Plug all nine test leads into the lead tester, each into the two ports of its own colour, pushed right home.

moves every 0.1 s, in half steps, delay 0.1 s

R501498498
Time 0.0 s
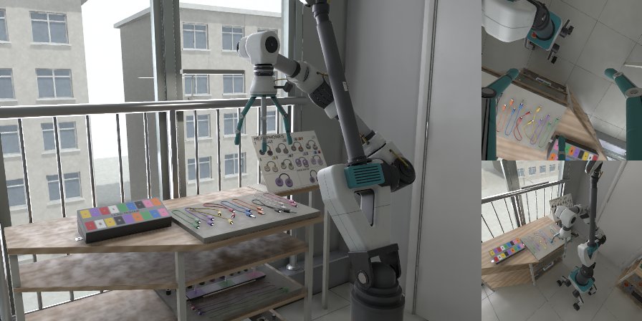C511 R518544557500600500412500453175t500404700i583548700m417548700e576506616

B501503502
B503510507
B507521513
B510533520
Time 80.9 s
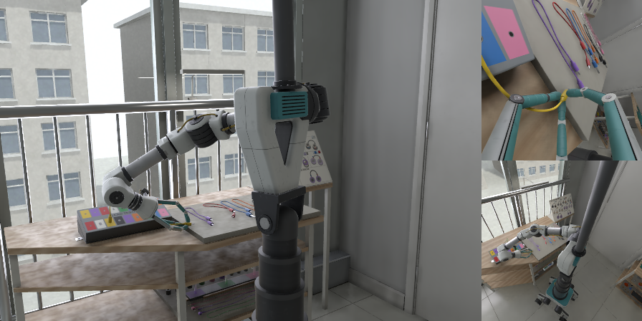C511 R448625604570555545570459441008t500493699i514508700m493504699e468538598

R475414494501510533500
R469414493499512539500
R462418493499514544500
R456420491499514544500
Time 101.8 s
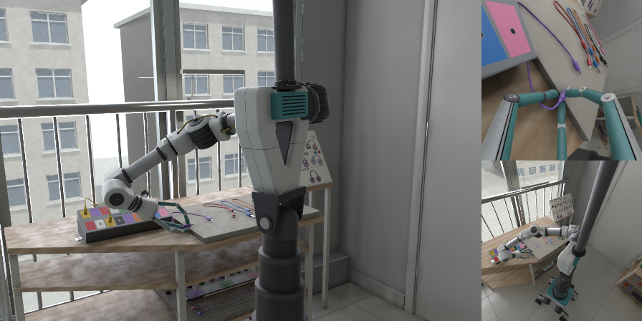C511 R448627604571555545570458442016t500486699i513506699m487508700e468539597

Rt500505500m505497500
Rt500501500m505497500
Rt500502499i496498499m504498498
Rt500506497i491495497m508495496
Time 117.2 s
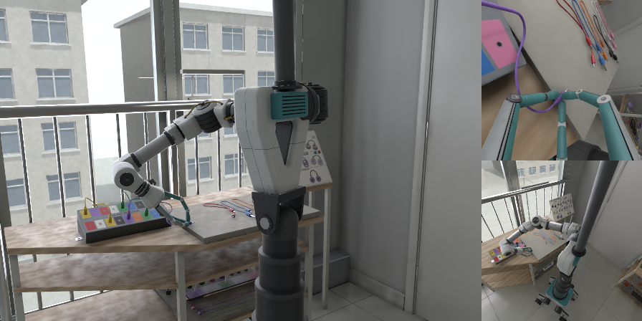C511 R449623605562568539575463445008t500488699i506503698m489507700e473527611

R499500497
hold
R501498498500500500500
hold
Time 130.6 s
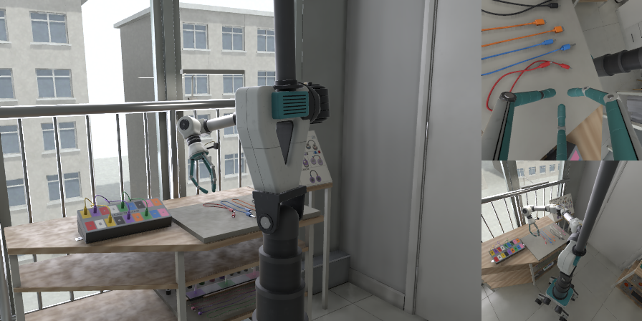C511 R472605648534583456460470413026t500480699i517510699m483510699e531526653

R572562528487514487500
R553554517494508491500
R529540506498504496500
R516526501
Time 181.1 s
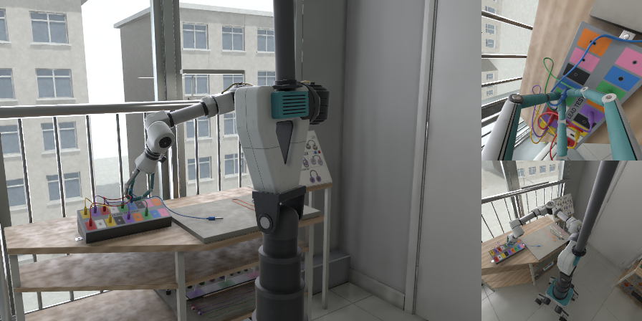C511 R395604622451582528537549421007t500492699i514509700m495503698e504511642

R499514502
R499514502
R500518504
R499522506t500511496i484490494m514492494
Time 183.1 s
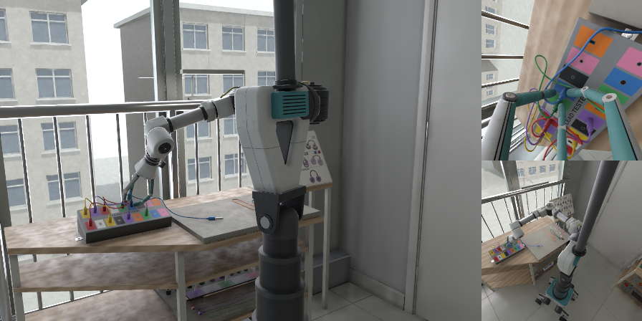C511 R394608623450582528536549421024t500481700i515509700m484509699e503515642

R500486496500502496500
R500482493500504488500
R496474491499506478500
R496462488497508467500t500496500i503502499m497502500
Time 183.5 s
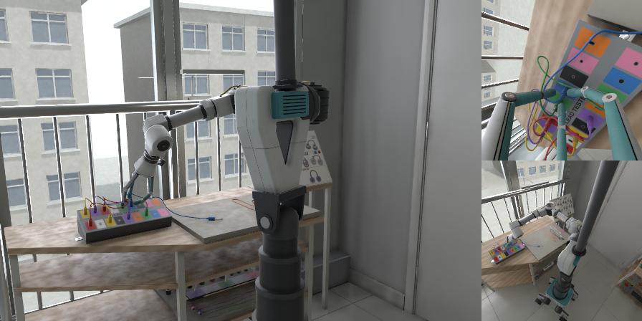C511 R395606623454584529537548420024t500481699i516509700m484509699e502514641

R498448485497510460500t500495500e445466459
R503434483494512456500e446460455
R518422483491510457500t500497501
R534412483489508458500
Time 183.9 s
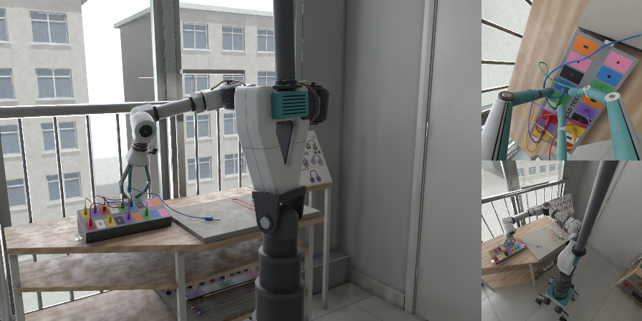C511 R396599621474592529542538417031t500477699i518511699m481511700e494509635

R557414491487506457500t500499501
R574422502485506456500t500499500
R594442511484506454500t500502499
R605458521482506453500t500503499
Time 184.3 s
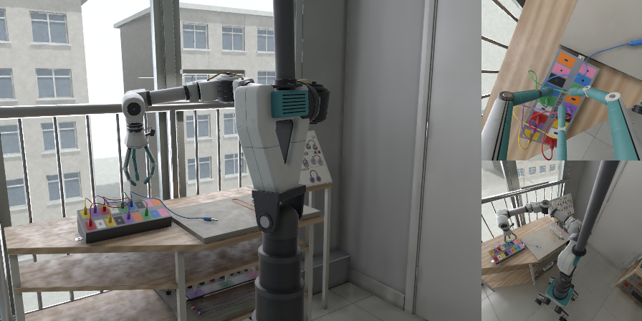C511 R407586620499597523546521413032t500476700i518511699m481511700e491502632

R615478527482506453500
R622494531482506453500
R624512535483506452500
R623526537483504452500
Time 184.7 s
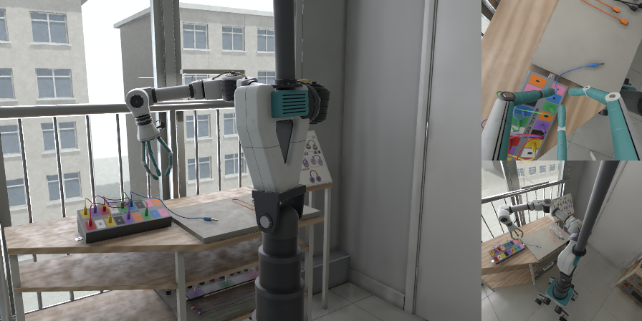C511 R427583624524596512545500411030t500478699i519511699m481511700e495502635

R616542537483504452500e517526515
R608554534484506454500e505520508
R594564530484506457500e496522500
R579568525487506461500
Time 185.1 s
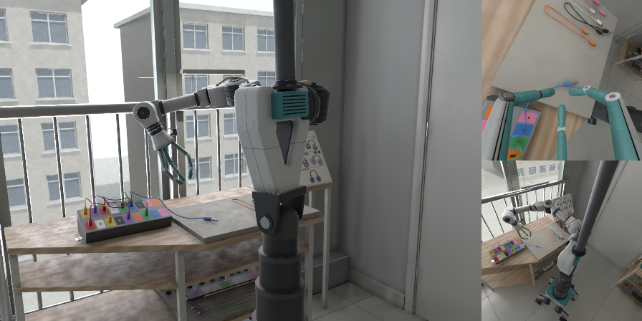C511 R448589630549587502540480411030t500478699i519511699m481511700e499506639

R559566518492504471500
R543560510494502482500
R526544504
R514528500499500497500
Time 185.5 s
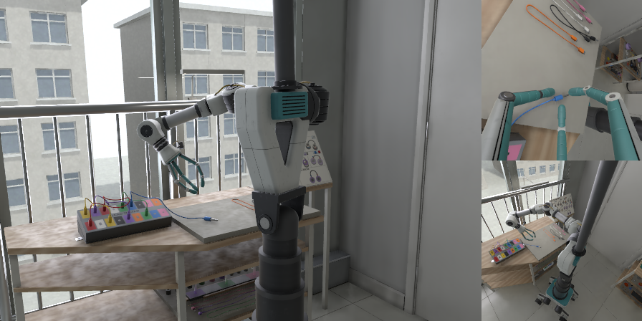C511 R458600633562578497534469411030t500478699i519511699m481511700e498512638

hold
hold
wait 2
R500500496501504498500
R500502496499508497500
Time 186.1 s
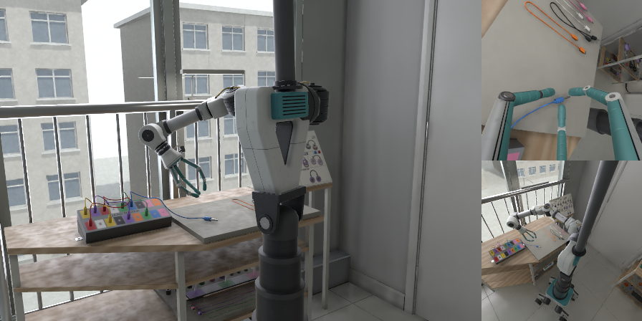C511 R459602633563578497534469411030t500478699i519511699m481511700e498514639

R503508492499518494500
R505516489498526492500
R507528481497532489500
R510538476497536486500
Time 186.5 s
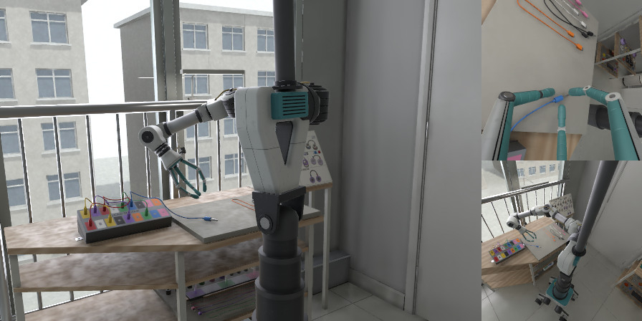C511 R460604632564576491526467409030t500478699i519511699m481511700e497517638

R512550472497538486500
R513556475496536488500
R513554480496530491500
R511548483497522493500
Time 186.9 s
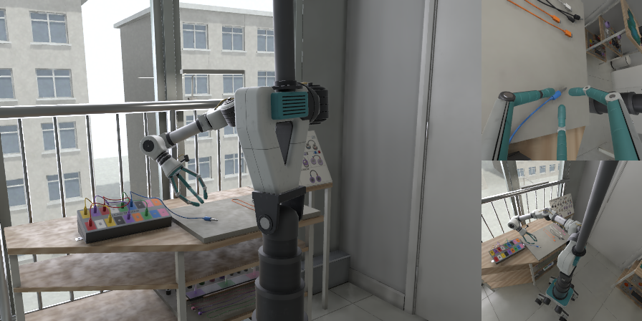C511 R462611628566571476504464407030t500478699i519511699m481511700e497526637

R507536488
R505524492501506498500
hold
hold
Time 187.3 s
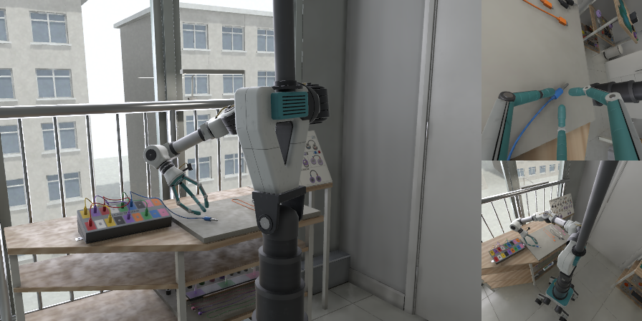C511 R463618625566569469494463407030t500478699i519511699m481511700e497532636

hold
hold
R510504492t500502499i498498499m503498499
R517510487t500504499i495497499m506497498
R522520488t500501500i499499500m502499500
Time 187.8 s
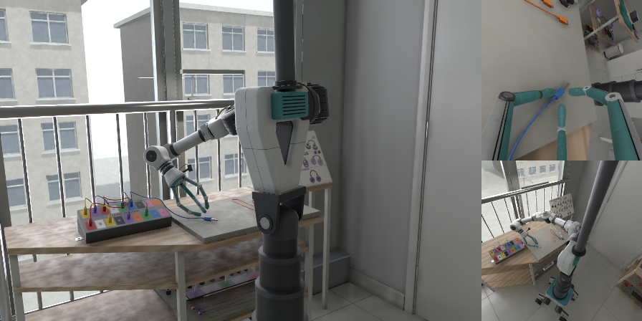C511 R463619625566569469494464407029t500479699i518511699m482511699e497532636

R519524488t500502500i497498500m503498500
R512524491t500498501i503502501m497502501
R509520494
R505512496
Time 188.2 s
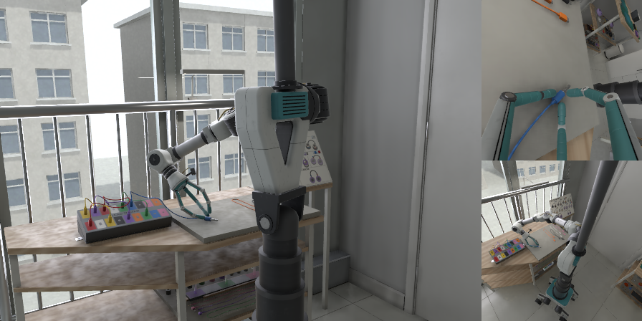C511 R466622624566569469494464407023t500481699i515509699m486509699e499534637

hold
hold
Rt500502500i498499500m502499500
Rt500504500i493496500m503498500
Rt500504500i496498500m504498500
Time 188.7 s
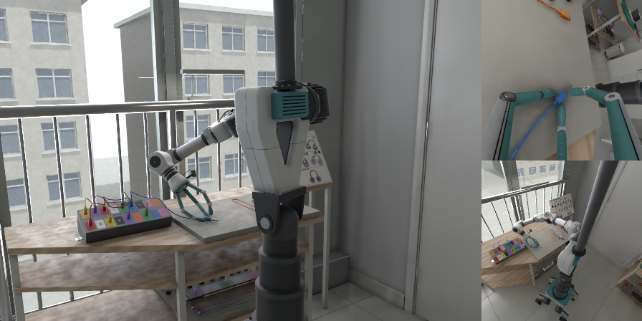C511 R467624624566569469494464407027t500480699i518510699m483510699e499534637

Rt500504500i496498500m503498500
Rt500504500i497498500m503498500
Rt500504500m504497500
Rt500503499i496498499m505497499
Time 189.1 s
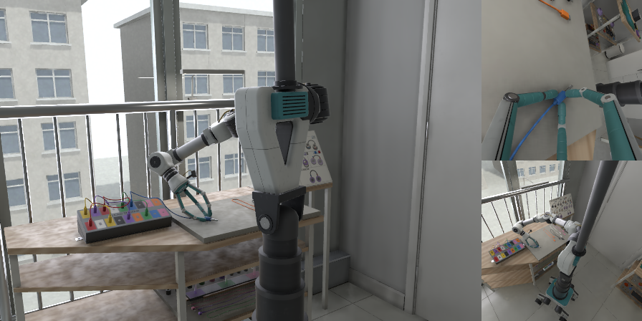C511 R467624623566569469494464407016t500486700i511507699m487508700e499535637

Rm505496498
Rt500505498i496498498m506495497
Rm505495498
Rt500505499i497498499
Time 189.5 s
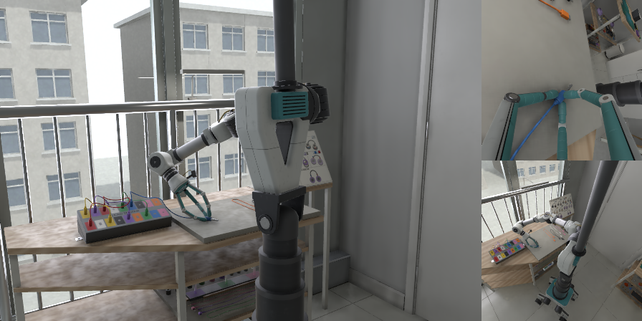C511 R467624623566569469494464407012t500486699i509505698m489508699e499535637

hold
hold
Ri499499500m505494498
hold
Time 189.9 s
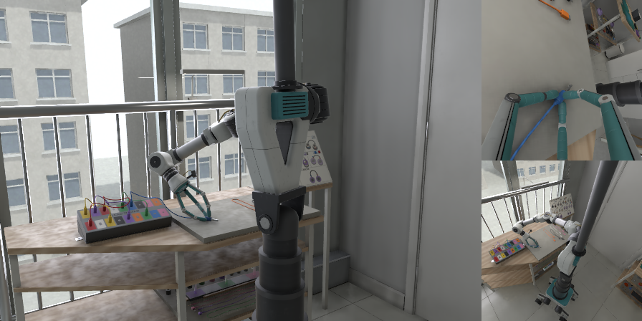C511 R467624623566569469494464407012t500487699i508505698m488508699e499535637

R499494497500498500500
R497490493500494500500
R493482489500488500500
R488476481500478500500
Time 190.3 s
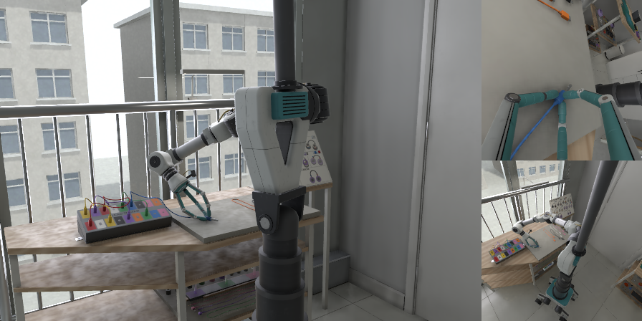C511 R467623623567569470496464407012t500486699i508505698m489508699e499534637

R483474475500468500500i499500500m504493498
R477474469500460500500
R474478465500456500500
R472482461501454498500
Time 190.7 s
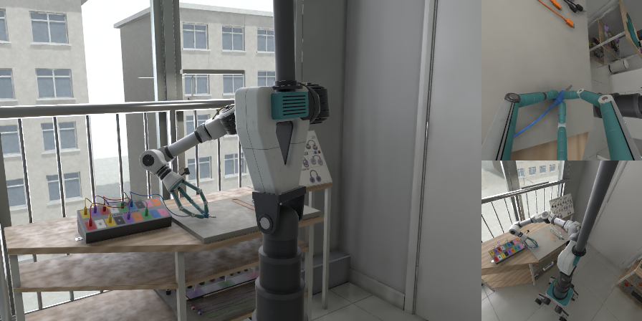C511 R464620620570569482512463408012t500486700i508505698m488507700e495531635

R469486459503454499500
R466490456500454500500
R466494456500454500500
R466498456500454500500
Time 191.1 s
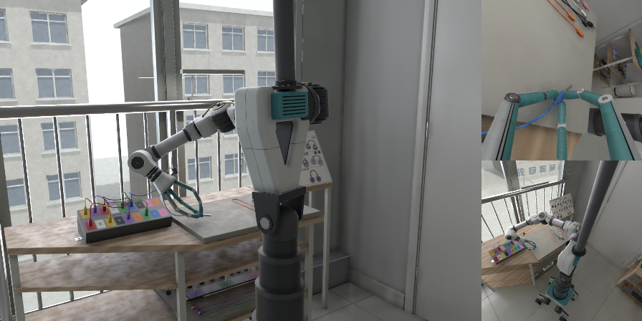C511 R459618615573568503538463415012t500486700i508505698m488507700e485528626

R468500457500454500500
R471504456500452500500
R474506458500454500500
R477510462502454501500
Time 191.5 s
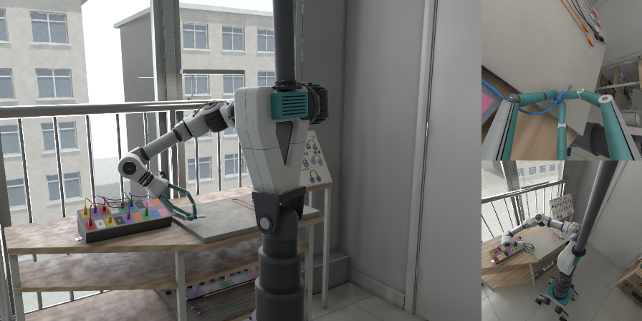C511 R453619609570568522559463428012t500486700i508505698m488507700e478527618

R481512467502458501500
R485516472500462500500
R488518478500472500500
R492516486
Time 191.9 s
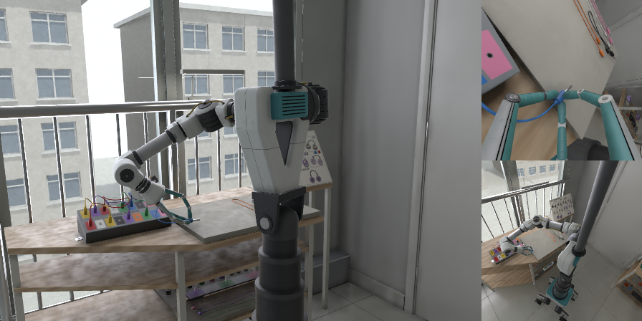C511 R450621606564568536572464441012t500486700i508505698m488507700e474526613

R496510491500492500500i500499500
R499504494
hold
hold
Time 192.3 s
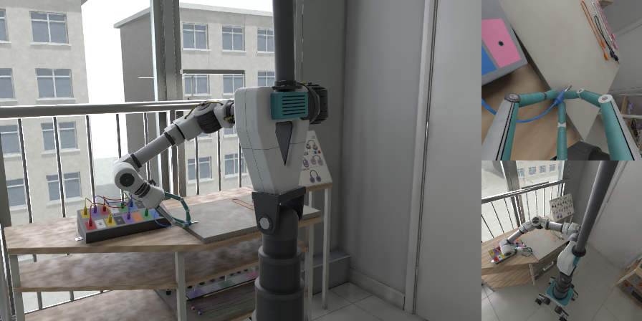C511 R449623605562568539575463445012t500486700i508505699m488507699e473527611

R499504497t500507498i498498499m507493497
R502510497t500511496i492495497m512489495
R502510497t500512496i491494496m513488494
R499508497t500509497i494496498m510491496
R498510496503500495500t500503500i498499500m503497499
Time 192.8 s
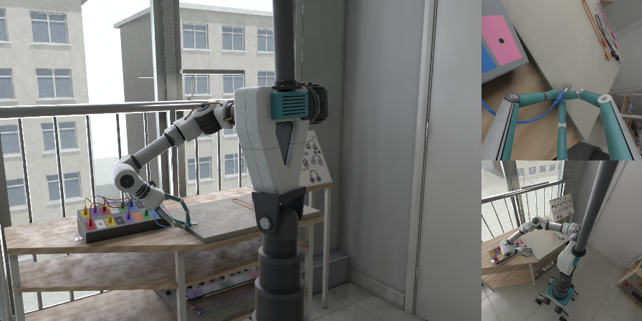C511 R449624605562568539575463445010t500487699i507504698m489507699e473528610

R496512495506500490500t500499500i501501500m499500500
R496516495510500485500t500498500i501501500m498500500
R494518494511500483500t500497500i501500500m497500500
R496516495512500484500t500497500i500500499m497500500
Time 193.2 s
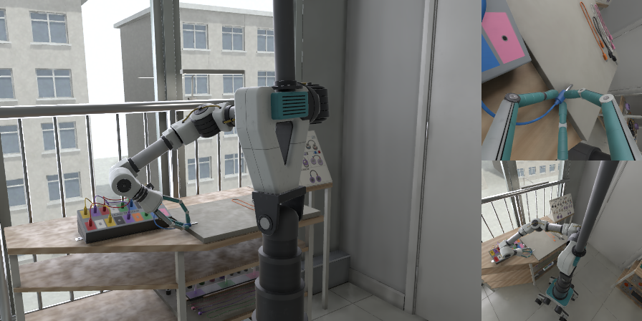C511 R449625604565564541573461444015t500485699i511506699m488509700e471531606

R498512496512500484500t500498500i498499499
R499508497i496497499
Ri494497499
R501502498501498498500i493496499
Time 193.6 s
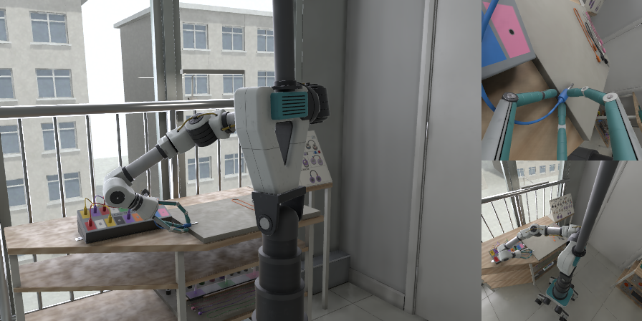C511 R448627604570555545570458441022t500483700i515509699m485509700e468537597

Ri492496499
Ri492495498
Rt500503500i498499500m503498500
Rt500505500i499500500m504497500
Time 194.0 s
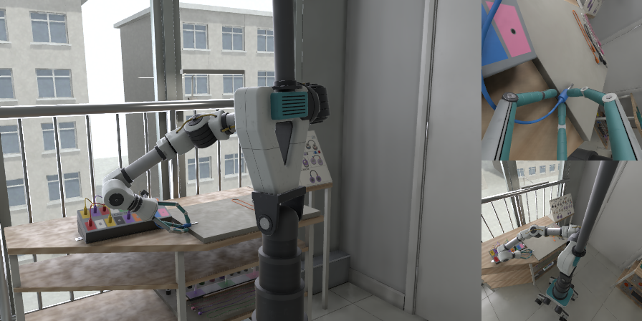C511 R448627604571554545570458442022t500483700i515509700m485509700e468538596

Rt500505500i500500499m504497500
Rt500505500i499500500m505497500
Rt500505500i499500500m505497500
Rt500505500i500500501m501499500
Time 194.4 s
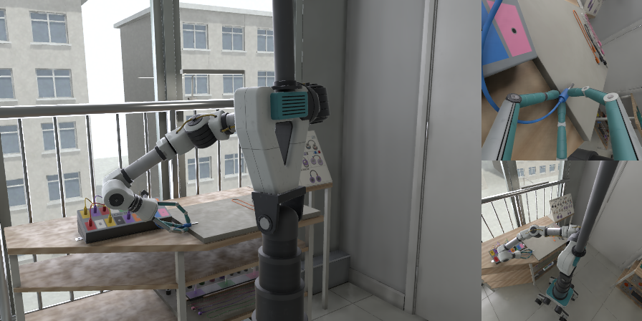C511 R448627604571554545570458442016t500488700i517510699m489506700e468538596

Rt500503498i494496498m505497497
Rt500506497i487492496m510494495
Rt500508496i482490493m514492493
Rm513494495
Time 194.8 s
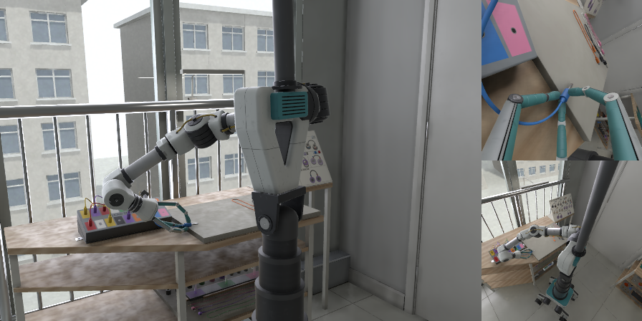C511 R448627604571554545570458442012t500491699i517510700m492505699e468538596

Ri485492495
Rm512495496
Rm512496496
Ri485491495
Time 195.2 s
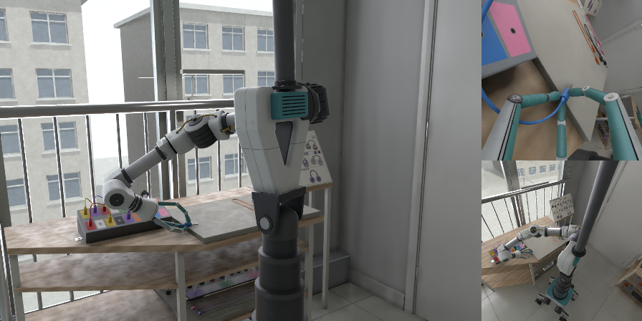C511 R448627604571554545570458442011t500492698i517510699m492504699e468538596

hold
R501492498499500502500t500509497i482490493m515494494
R499480497500500504500t500510497i481489493m516494494
R498460499498502511500i480489493
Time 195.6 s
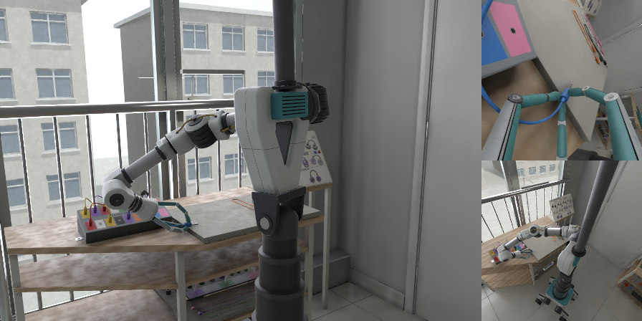C511 R448627604570555545570458442011t500492698i517510699m493504699e468537597

R496440500496502521500t500505498i485491494m511498496e511422554
R496426502493504531500t500507498i487493496m511494496e522400575
R496420502490504539500e537394589
R493420503490504543500t500509497i485492495m513493495
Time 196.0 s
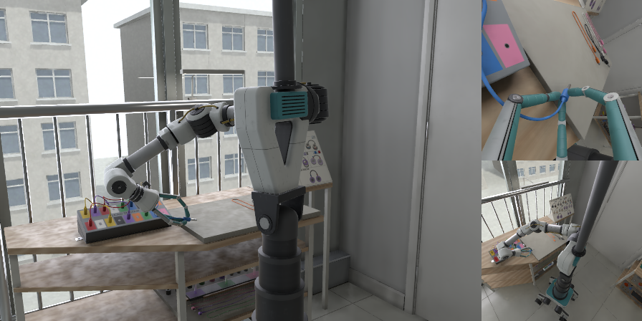C511 R447618605564564543574465442011t500492698i517510699m493504699e471523608

R489422503490504546500t500510496i483490494m514492494
R486426503489504548500t500511495i481489493m516491493
R485428502489506548500t500510496i483490494m515492494
R483432504488506546500t500508497i485491495m513493495
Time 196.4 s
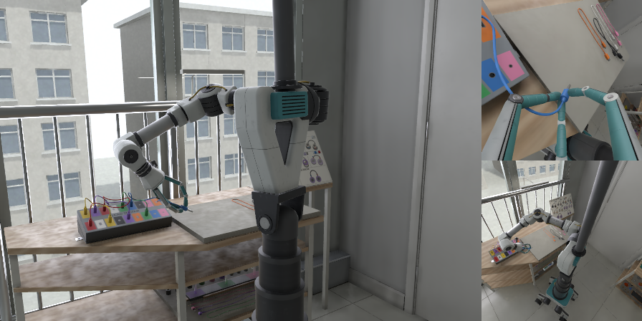C511 R445609605548579539579480443010t500493698i516510699m493504699e478511619

R481436504489504545500t500507498i487492496m511494496
R480442506489504545500
R477448507490504546500
R477454507489506548500
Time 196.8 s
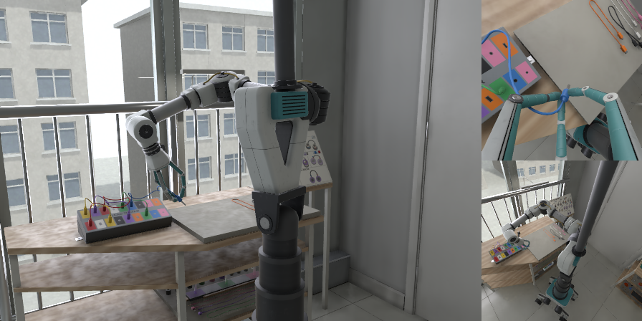C511 R440599606526591532581497441010t500493698i517510700m493503699e489500630

R476458509489504548500
R476464509489504548500
R476470509489504548500
R478480510490504546500
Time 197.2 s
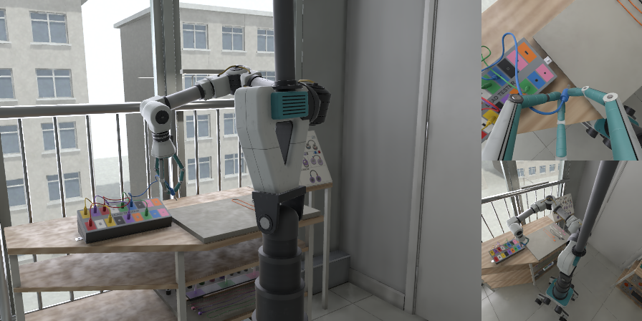C511 R435593607502597526578515439010t500493698i517510700m493503699e501495638

R476486511489504548500
R476496511490504546500
R475506513489504545500
R473520516490502539500e554530531
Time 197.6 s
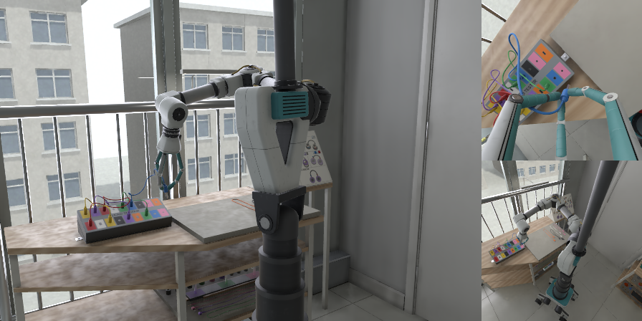C511 R429590609476595520570531436010t500493698i517510700m493503699e514496646

R468536520494502529500
R469548523497502520500
R472554518
R480546513500500504500
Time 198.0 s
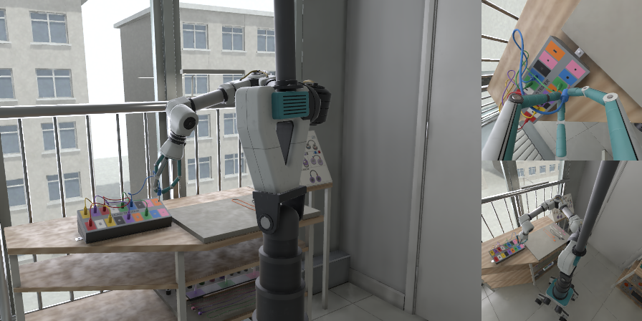C511 R423595612460590516563540433010t500493698i517510700m493503699e520501649

R489532507
R495516504
R499508502
hold
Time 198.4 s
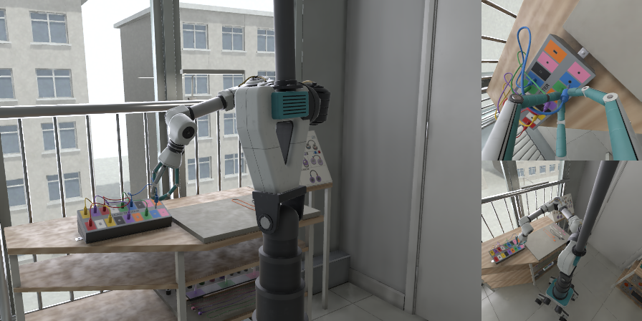C511 R420602614458589516562541433010t500493698i517510700m493503699e519505650

hold
hold
hold
R498506499t500508497i485491494m512494495
R496516500m513494495
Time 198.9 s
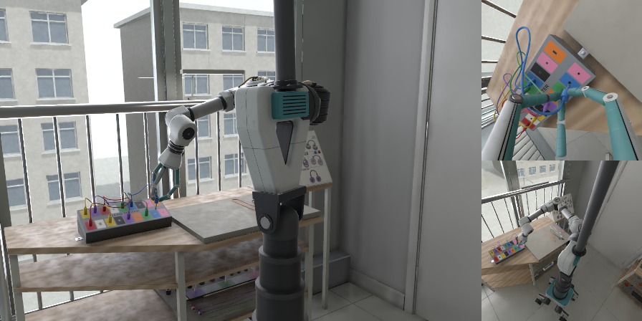C511 R420602614458589516562541433010t500493698i517510700m493503699e519506650

R494522501501500503500i484491494
R493522503
R495520504
R498516503500500500500
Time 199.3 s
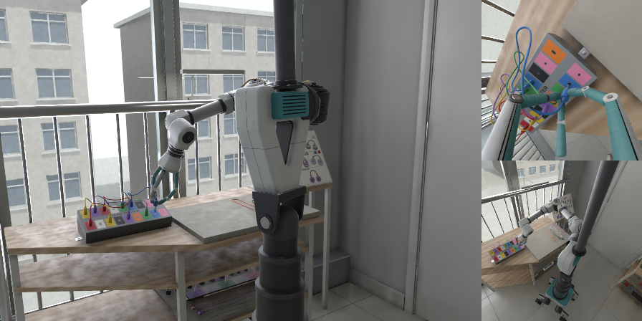C511 R419606615457589516561542433010t500493698i517510700m493503699e519508650

R497516501
R497514501
R496516502e498508499
R498518503e498510499
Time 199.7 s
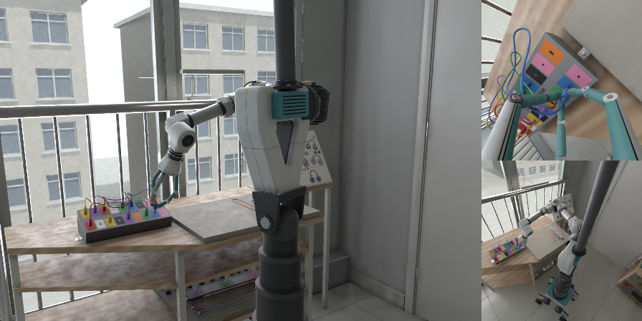C511 R419609616457589516561541433010t500493698i517510700m493503699e518510650

R497520505e498508499
R500524504
R497526508t500510497i483490494m515493494
R499524506t500512496i481489493m517492493
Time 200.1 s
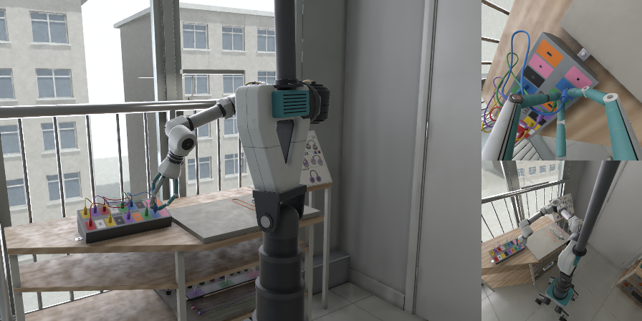C511 R418612617457589516561542433009t500493698i516510699m493502699e518510649

R499526506t500513495i480487492m519492492
R497526508
R499524506
hold
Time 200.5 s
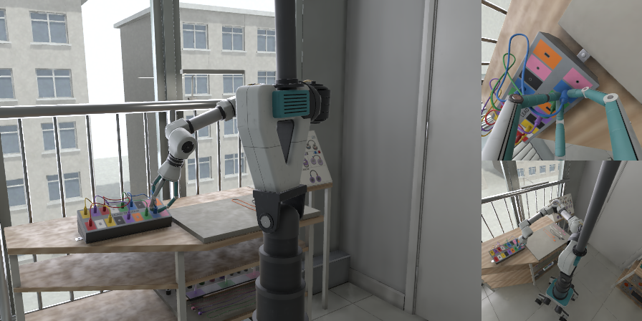C511 R418614618457589516561542433008t500493698i515510698m493500698e517512649

R502508501
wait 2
R501502498
R500496496i481487493m518494492
Rt500507497i486490495m512497495
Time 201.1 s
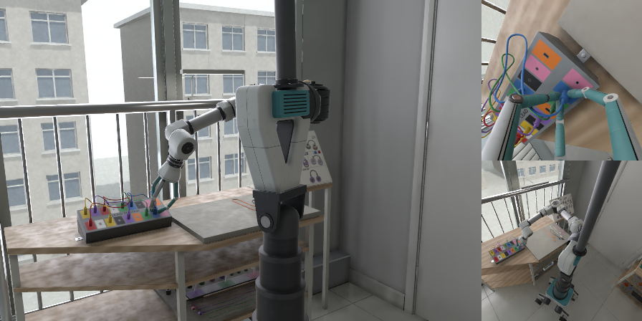C511 R418615618457589516561542433008t500493698i514510698m493500698e517513649

Rt500496500i495496499m500504499
Rt500489502i501499501m491509501
Rt500488502i502500501m490510501
Rm492509501
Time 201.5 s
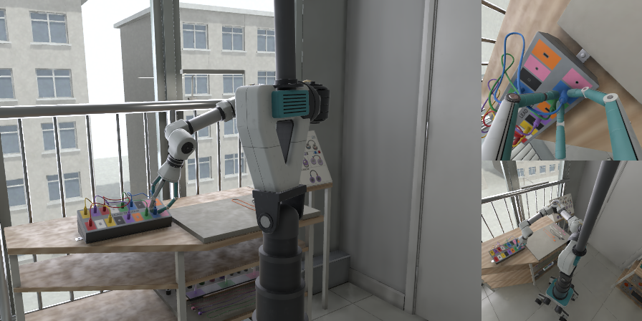C511 R418615618457589516561541433018t500485699i515510699m487506699e517513649

Rt500497500i502500500m497503500
Rm500500501
Rm501499500
R500494496i499500500m501499500
R500490496
